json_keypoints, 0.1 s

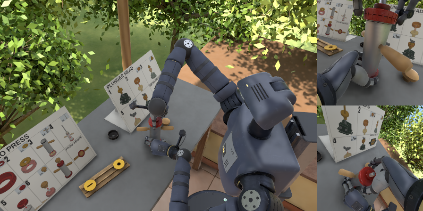R 417 -219 1000, 0 0 -100, -6 -100 0, 73, tips 14 3 125, 24 90 126, 6 91 126, -10 40 65, -21 39 60. L 412 -224 839, 18 -75 -64, -98 -6 -21, 64, tips 18 -15 124, 21 -98 125, 1 -89 130, -10 -40 65, -22 -39 59. Base. Camera 384 550 1858, 2 -71 -70, -100 -6 3
{"right": {"points": [417.5, -219.5, 1119.6, 419.8, -172.7, 999.8, 414.7, -265.3, 999.4], "thumb": [14.5, 2.9, 124.5], "index": [24.2, 90.4, 125.8], "middle": [6.2, 90.7, 125.5], "ring": [-9.9, 39.8, 65.4], "little": [-21.5, 38.8, 59.6]}, "left": {"points": [390.4, -133.9, 915.3, 370.7, -226.2, 830.0, 453.1, -221.4, 847.5], "thumb": [18.3, -14.5, 124.5], "index": [21.5, -98.4, 125.3], "middle": [1.3, -89.3, 130.2], "ring": [-9.8, -40.1, 65.1], "little": [-21.6, -39.3, 59.2]}, "base": [0.0, 0.0, 0.000]}

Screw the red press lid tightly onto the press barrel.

{"right": {"points": [419.1, -220.3, 1119.8, 401.5, -177.0, 999.9, 435.8, -263.0, 999.6], "thumb": [14.4, 2.8, 124.5], "index": [24.2, 90.8, 125.8], "middle": [6.2, 91.3, 125.5], "ring": [-9.9, 39.6, 65.2], "little": [-21.0, 39.1, 59.7]}, "left": {"points": [391.4, -133.8, 913.7, 378.2, -226.0, 830.5, 446.4, -222.0, 844.4], "thumb": [17.6, -28.1, 123.1], "index": [21.5, -98.3, 125.3], "middle": [1.4, -75.1, 128.9], "ring": [-9.9, -40.2, 66.8], "little": [-21.4, -39.3, 59.3]}, "base": [0.2, 0.0, 0.000]}
